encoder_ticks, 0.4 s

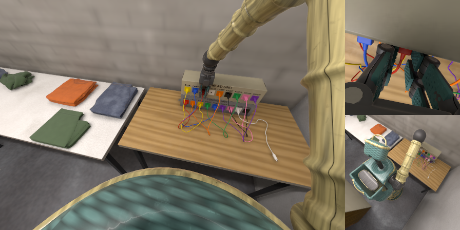R joints 134 -10 16 90 -7 -44 20, 789 20 181, 0 0 -100, 6 -100 0, 20. Torso joints 677. Base. Camera 125 23 702, 62 19 -76, 30 -96 0
3576,1931,2233,3074,1968,1551,2276,20,677,0,0,2048

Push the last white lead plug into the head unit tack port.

3583,1930,2234,3080,1969,1557,2278,31,677,0,0,2048
